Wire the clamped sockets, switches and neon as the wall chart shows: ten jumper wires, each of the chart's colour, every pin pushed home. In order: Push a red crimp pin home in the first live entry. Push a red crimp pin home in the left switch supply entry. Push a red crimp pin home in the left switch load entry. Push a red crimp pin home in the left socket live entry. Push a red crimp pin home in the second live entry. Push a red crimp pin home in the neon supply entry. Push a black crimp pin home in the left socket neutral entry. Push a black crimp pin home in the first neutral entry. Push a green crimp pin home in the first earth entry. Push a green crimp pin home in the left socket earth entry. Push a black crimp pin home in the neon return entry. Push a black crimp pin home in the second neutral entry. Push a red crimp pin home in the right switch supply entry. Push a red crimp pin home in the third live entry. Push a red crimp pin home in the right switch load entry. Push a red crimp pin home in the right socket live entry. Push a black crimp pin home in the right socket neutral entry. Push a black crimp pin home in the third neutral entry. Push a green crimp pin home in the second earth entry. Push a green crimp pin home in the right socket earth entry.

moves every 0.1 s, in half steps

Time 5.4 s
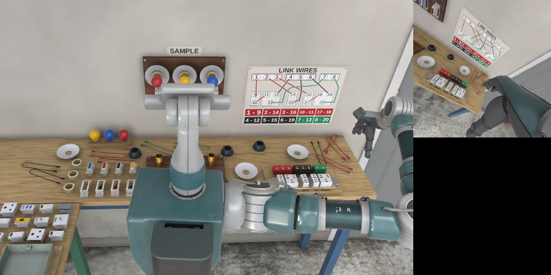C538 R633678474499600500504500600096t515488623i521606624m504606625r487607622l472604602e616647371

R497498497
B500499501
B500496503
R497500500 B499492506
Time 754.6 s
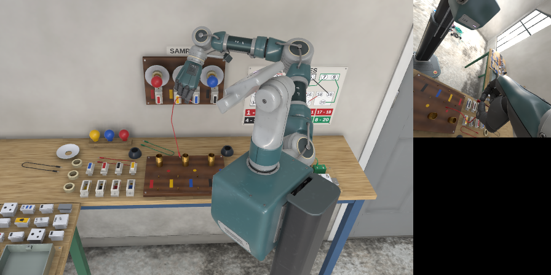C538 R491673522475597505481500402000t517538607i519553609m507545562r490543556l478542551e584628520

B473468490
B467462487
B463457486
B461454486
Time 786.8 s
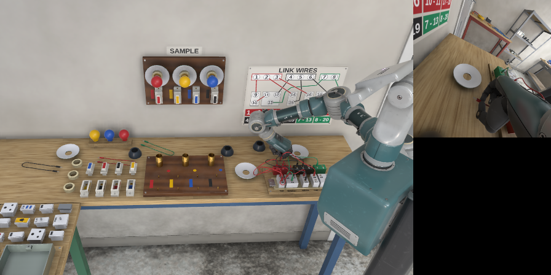C538 R593758545512599506595490472000t518539606i519552608m507543566r490541558l479540552e631675526

R500492497t504526479m500500497r500501498
hold
Ri506475478m500501499l500501499
Rm500502499r499501499
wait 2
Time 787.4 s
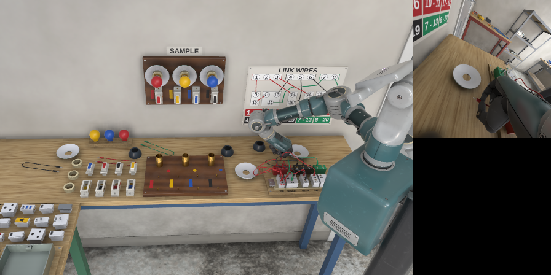C538 R594757545512599506595490472000t517539606i519552608m507545563r490542556l478541551e631674527

hold
hold
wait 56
R499474496497502500500e501482501
R499448493494506503500e503460506
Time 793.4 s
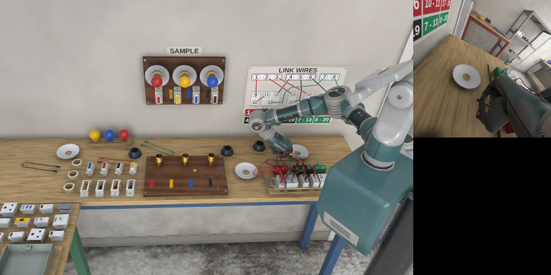C538 R593756545512599505595490471000t517539606i519552608m507545563r490542556l478541551e631673527

R501420487489514506500e513436507
R503406480480522509500e524438507
R501410473469534517500
R503428466461546526500
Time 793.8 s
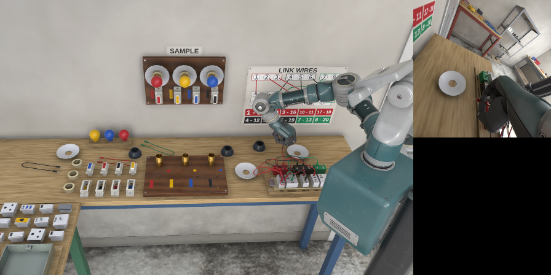C538 R593738541504599490590492458000t517539606i519552608m507545563r490542556l478541551e637661528

R505456463458550531500
R504478462459550536500
R504496459462550538500e581506495
R505504458466550543500e590506488
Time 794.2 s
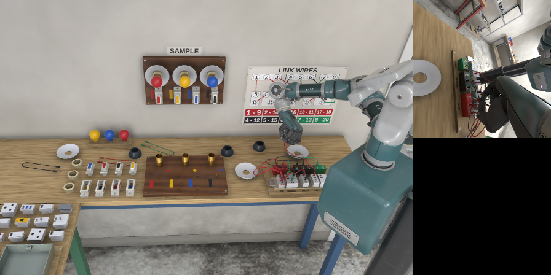C538 R593732533472590466571496430000t517539606i519552608m507545563r490542556l478541551e653663528

R505512458469550545500e602526479
R507522459473550547500e607546471
R505534463481544543500
R505542469486536537500
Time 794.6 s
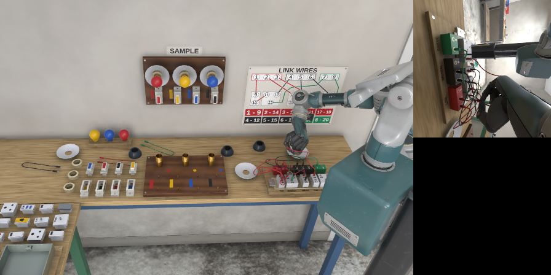C538 R593735525435569468544499410000t517539606i519552608m507545563r490542556l478541551e674669523

R503544475492526528500
R503538483494518520500
R501522490499510510500
R501508496
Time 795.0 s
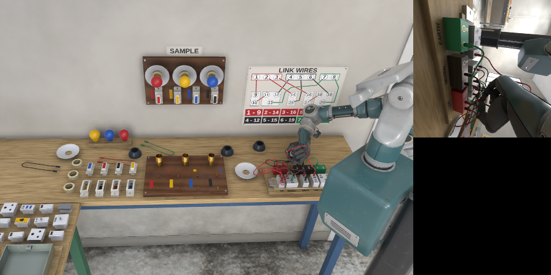C538 R593742522421556475530500405000t517539606i519552608m507545563r490542556l478541551e681674519

hold
hold
hold
hold
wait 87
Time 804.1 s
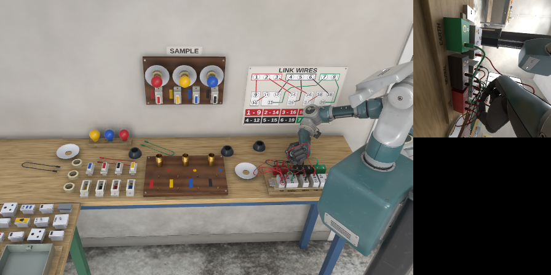C538 R593742522421556475530500405000t517539606i519552608m507545563r490542556l478541551e681674519

R500500497497500509500
R503502497494500517500
R506504500492500526500
R506506500490500530500
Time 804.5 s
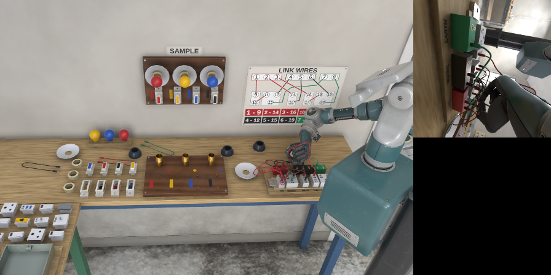C538 R593742522415546473530500405000t517539606i519552608m507545563r490542556l478541551e682676518

R506510500490500533500
R506510497490500533500
R506510497490500527500
R503510497493500518500
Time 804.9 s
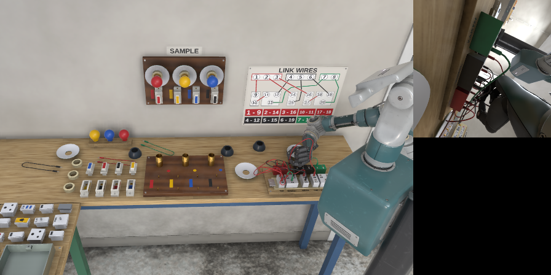C538 R594744523407524471530499405000t517539606i519552608m507545563r490542556l478541551e681682518

R500510497497500511500
R500510497499500507500
hold
hold
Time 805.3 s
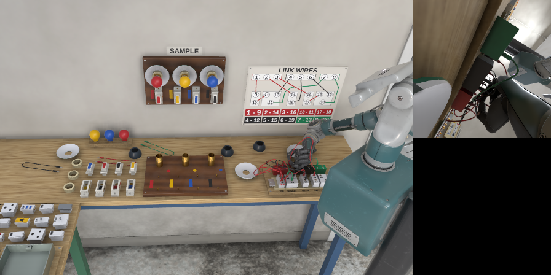C538 R594745523406518470530499405000t517539606i519552608m507545563r490542556l478541551e679684518

hold
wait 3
R500502497
R500504497
R500508497
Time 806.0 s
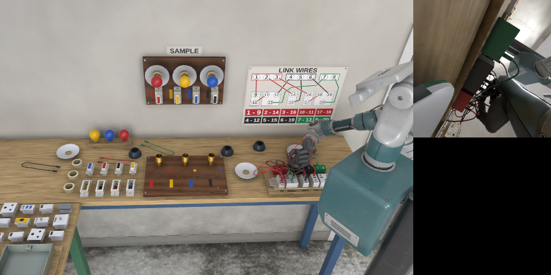C538 R594746523406518471530499405000t517539606i519552608m507545563r490542556l478541551e679684518

R500508497
R500506497
hold
hold
R499500496
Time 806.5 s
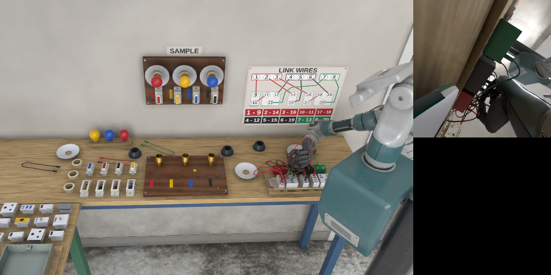C538 R594747523406518471530499405000t517539606i519553608m507545563r490542556l478541551e679685518

R499496496
R499494496
R497496494
R497502494
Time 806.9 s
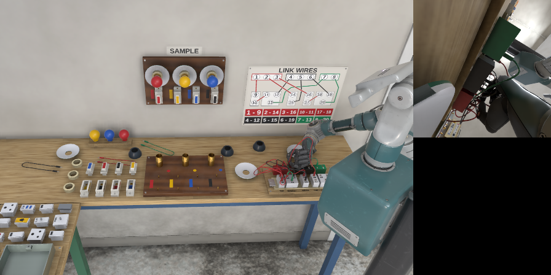C538 R594746522406518471530499405000t517539606i519552608m507545563r490542556l478541551e679684518

R499506496
R500504497
hold
hold
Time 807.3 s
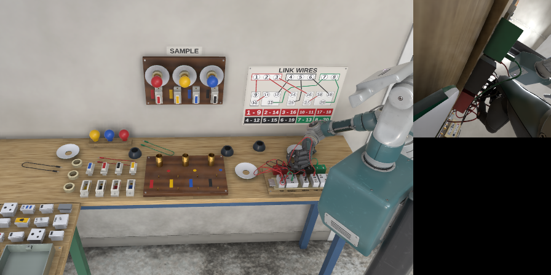C538 R594747522406518471530499405000t517539606i519552608m507545563r490542556l478541551e679685518

R499504496
R499506496
hold
hold
hold
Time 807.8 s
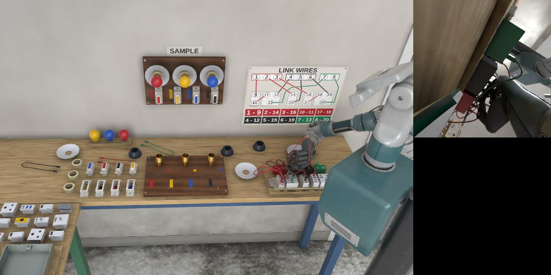C538 R594747522406518471530499405000t517539606i519553608m507545563r490542556l478541551e679685518

R500502497497500500500
R500504497
hold
R500506497
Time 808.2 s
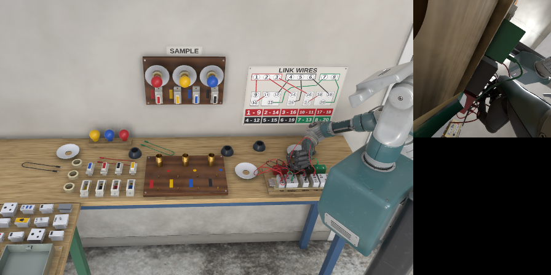C538 R594748522406518470530498405000t517539606i519553608m507545563r490542556l478541551e678686518

hold
hold
hold
R500500497
R500496497503500500500
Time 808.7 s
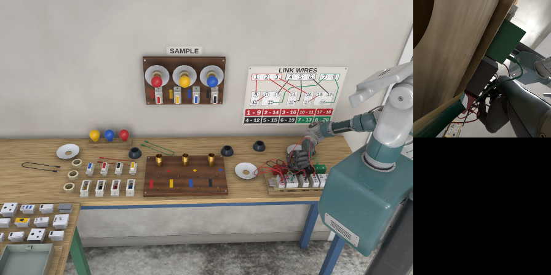C538 R594748522406518470530498405000t517539606i519553608m507545563r490542556l478541551e678686518

hold
hold
hold
hold
R499500496499500501500
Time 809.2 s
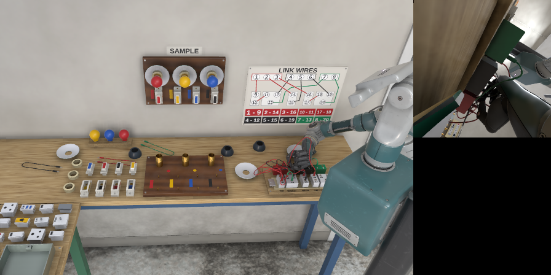C538 R594748522406518471530499405000t517539606i519552608m507545563r490542556l478541551e679685518

R499504496
R500506497
hold
hold
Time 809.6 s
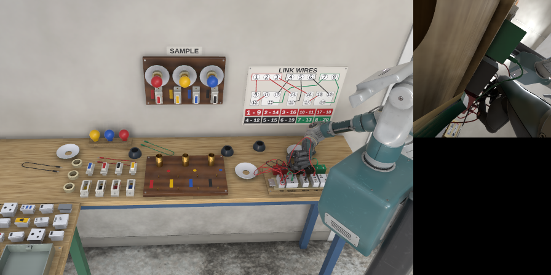C538 R594748522406517470530499405000t517539606i519553608m507545563r490542556l478541551e678686518

R500504497t505524482i506477481m500500501
R500502497500500497500t503514490i503487490m500499505r500499502l500499501
R500500497503500486500t501502498i500501498m500497507r500499505l501498506
R497496497507500473500t500497500i499506500m500497507r500498509l501498505
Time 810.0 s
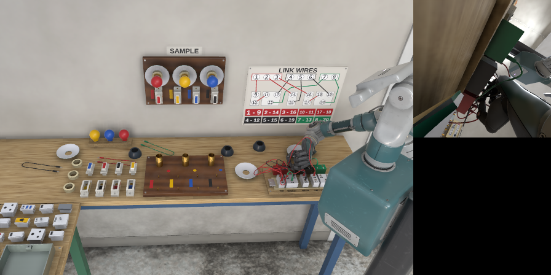C538 R594748522407521471530498405000t517539606i519553607m507544567r490541558l478540553e679685518

R499492496511498460500t500496501i499506500m499500507e504460507
R499488496514498449500i499505501l500500502
R497486497518498439500i500502501m500501502r500500502
R497488497521498433500m500500501l500500502
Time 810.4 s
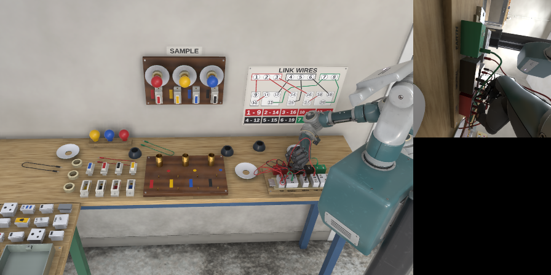C538 R594747522418550472530497405001t517535606i518560608m506543574r490540565l478539557e679676520

R494488497521498431500i500499500m500500501
R493490496519498429500t501501500l501500502
R493494496519498429500t500501500e435464526
R494494497519498432500e420464527
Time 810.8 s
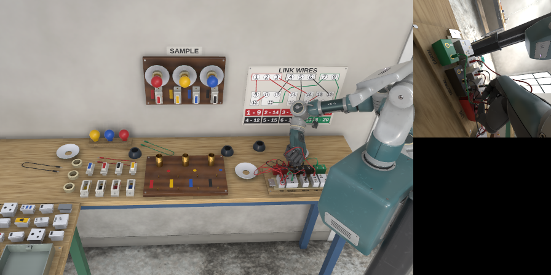C538 R595747523459590483531496405001t518535607i518559608m506543574r490540566l479539559e670668524

R494496497518498439500
R496496496515498448500
R499498496511500463500
R499500496508500474500
